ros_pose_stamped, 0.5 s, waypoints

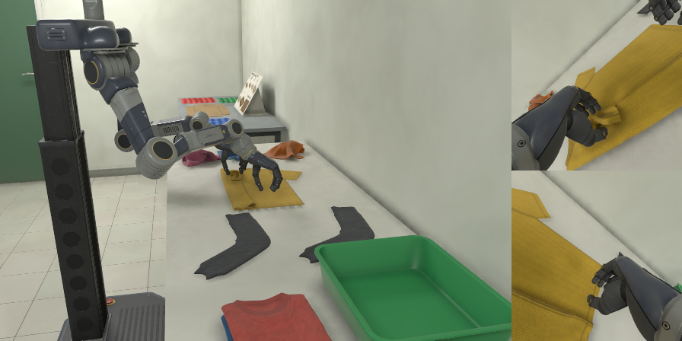R 557 -159 860, 4 -1 -100, 100 -1 4, 23, tips 15 28 124, 21 66 125, 4 66 125, -13 66 122, -28 69 109. L 479 94 842, 7 0 -100, -100 6 -7, 36, tips 15 -21 124, 21 -72 126, 4 -72 125, -13 -73 121, -28 -75 109. Base. Camera 276 -1543 1377, 16 94 -31, 98 -18 -1
right_pose: {position: {x: 0.5569, y: -0.1594, z: 0.8602}, orientation: {x: 0.712, y: 0.702, z: 0.007, w: 0.018}}
right_gripper: {position: 0.0232}
right_thumb: {thumb_x: 0.0151, thumb_y: 0.0277, thumb_z: 0.1242}
right_index: {index_x: 0.0206, index_y: 0.0655, index_z: 0.1249}
right_middle: {middle_x: 0.0040, middle_y: 0.0661, middle_z: 0.1252}
right_ring: {ring_x: -0.0127, ring_y: 0.0663, ring_z: 0.1216}
right_little: {little_x: -0.0279, little_y: 0.0685, little_z: 0.1091}
left_pose: {position: {x: 0.4793, y: 0.0937, z: 0.8422}, orientation: {x: -0.687, y: 0.726, z: -0.024, w: 0.026}}
left_gripper: {position: 0.0357}
left_thumb: {thumb_x: 0.0153, thumb_y: -0.0215, thumb_z: 0.1245}
left_index: {index_x: 0.0207, index_y: -0.0721, index_z: 0.1256}
left_middle: {middle_x: 0.0044, middle_y: -0.0723, middle_z: 0.1253}
left_ring: {ring_x: -0.0128, ring_y: -0.0727, ring_z: 0.1214}
left_little: {little_x: -0.0280, little_y: -0.0747, little_z: 0.1088}
base: {forward: 0.0000, left: 0.0000, turn_left: 0.000}

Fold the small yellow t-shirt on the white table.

right_pose: {position: {x: 0.5569, y: -0.1595, z: 0.8602}, orientation: {x: 0.712, y: 0.702, z: 0.007, w: 0.018}}
right_thumb: {thumb_x: 0.0149, thumb_y: 0.0271, thumb_z: 0.1237}
right_index: {index_x: 0.0205, index_y: 0.0654, index_z: 0.1249}
right_middle: {middle_x: 0.0039, middle_y: 0.0666, middle_z: 0.1249}
right_ring: {ring_x: -0.0126, ring_y: 0.0665, ring_z: 0.1217}
right_little: {little_x: -0.0283, little_y: 0.0682, little_z: 0.1094}
left_pose: {position: {x: 0.4808, y: 0.0938, z: 0.8349}, orientation: {x: -0.687, y: 0.725, z: -0.031, w: 0.030}}
left_gripper: {position: 0.0282}
left_thumb: {thumb_x: 0.0153, thumb_y: -0.0275, thumb_z: 0.1245}
left_index: {index_x: 0.0207, index_y: -0.0661, index_z: 0.1256}
left_middle: {middle_x: 0.0044, middle_y: -0.0673, middle_z: 0.1253}
left_ring: {ring_x: -0.0128, ring_y: -0.0677, ring_z: 0.1214}
left_little: {little_x: -0.0280, little_y: -0.0687, little_z: 0.1088}
base: {forward: -0.0001, left: 0.0001, turn_left: 0.000}
